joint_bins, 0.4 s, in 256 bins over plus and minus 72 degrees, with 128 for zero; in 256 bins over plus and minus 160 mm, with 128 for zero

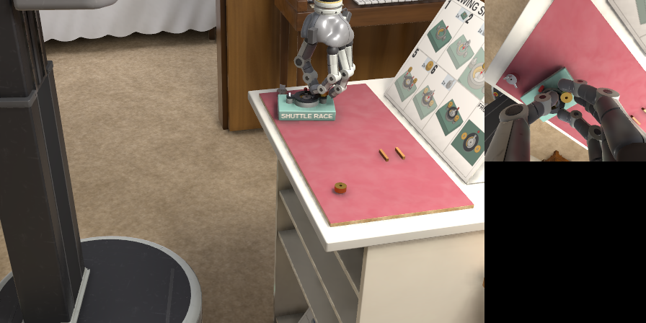R joints -45 79 -64 102 -76 -73 -172, 601 -4 77, 0 0 -100, 77 -64 0, 28, tips 0 -25 176, 30 -4 167, 0 27 178, -30 -4 167. Torso joints 911. Base. Camera 386 -1414 717, 2 86 -51, 100 -2 -1

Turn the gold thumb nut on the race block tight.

128 128 128 128 128 128 128 7 128 134 128 128 128 128 128 117 124 128 128 128 128 128 128 128
